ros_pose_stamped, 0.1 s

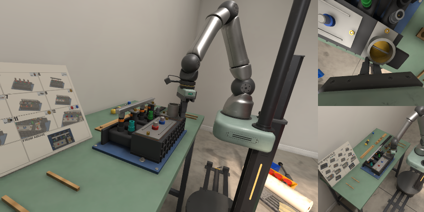R 281 293 106, 0 0 -100, 53 -85 0, 9. Base. Camera 136 960 311, 35 -90 -26, -91 -39 12
pose: {position: {x: 0.2806, y: 0.2930, z: 0.1058}, orientation: {x: 0.961, y: 0.276, z: 0.001, w: 0.000}}
gripper: {position: 0.0091}
base: {forward: 0.0000, left: 0.0000, turn_left: 0.000}

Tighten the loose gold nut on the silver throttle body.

pose: {position: {x: 0.2800, y: 0.2938, z: 0.1048}, orientation: {x: 0.995, y: 0.101, z: 0.001, w: 0.001}}
gripper: {position: 0.0000}
base: {forward: 0.0001, left: 0.0003, turn_left: 0.000}
